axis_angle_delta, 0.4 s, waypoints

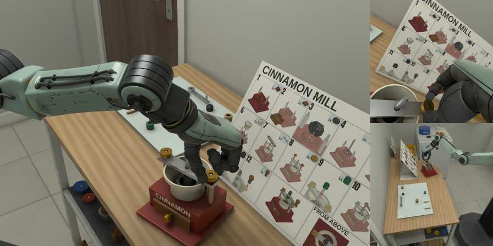R 485 -663 148, -1 0 -100, 93 -36 -1, 7, tips 15 39 149, 26 78 150, 8 54 85, -14 51 74. Base. Camera 46 -1087 668, 55 63 -55, 75 -66 0

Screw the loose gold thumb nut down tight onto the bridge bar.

position: 0.0 0.0 0.0; rotation: 0.09 0.74 -0.67 0.1; gripper: 1.0; thumb: 0.7 -0.3 0.0; index: -0.6 0.3 0.0; middle: 0.0 0.0 0.0; ring: 0.0 0.0 0.0
base: 0.0 0.0 0.0
